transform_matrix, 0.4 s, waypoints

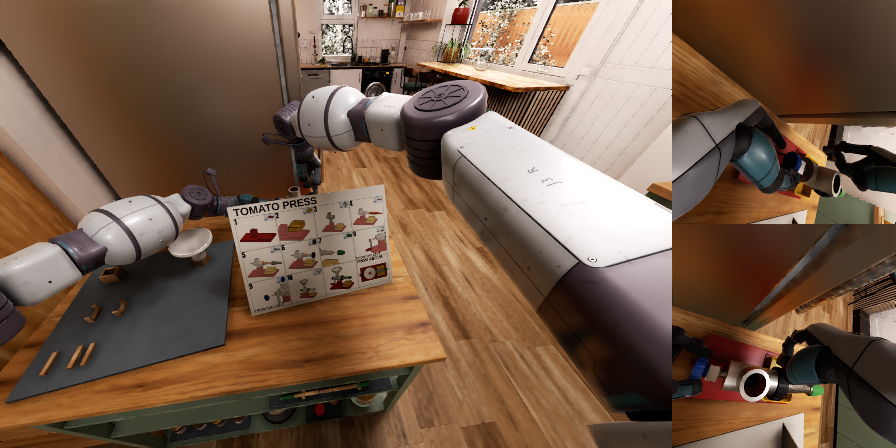R 904 -44 149, -48 -4 -88, 80 -44 -42, 0, tips 44 96 117, 41 136 150, 8 50 80. L 910 97 106, -9 -99 -13, -72 -2 69, 28, tips 25 -21 154, 23 -86 154, 9 -54 92. Base. Head -10 41. Camera 212 -14 595, 75 -13 -65, -17 -99 0
right matrix: 0.368 0.796 -0.481 0.904 0.897 -0.440 -0.043 -0.044 -0.247 -0.416 -0.875 0.149; gripper: 0.000; thumb: 0.044 0.096 0.117; index: 0.041 0.136 0.150; middle: 0.008 0.050 0.080
left matrix: 0.685 -0.723 -0.091 0.910 -0.157 -0.023 -0.987 0.097 0.712 0.690 -0.129 0.106; gripper: 0.028; thumb: 0.025 -0.021 0.154; index: 0.023 -0.086 0.154; middle: 0.009 -0.054 0.092
base: 0.000 0.000 0.000
head: -0.167 0.714

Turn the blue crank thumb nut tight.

right matrix: 0.367 0.795 -0.482 0.906 0.897 -0.441 -0.043 -0.044 -0.247 -0.416 -0.875 0.149; middle: 0.007 0.050 0.080
left matrix: 0.684 -0.724 -0.089 0.890 -0.158 -0.028 -0.987 0.092 0.712 0.689 -0.133 0.137; gripper: 0.019; thumb: 0.021 -0.030 0.153; index: 0.022 -0.086 0.154; middle: 0.009 -0.053 0.092
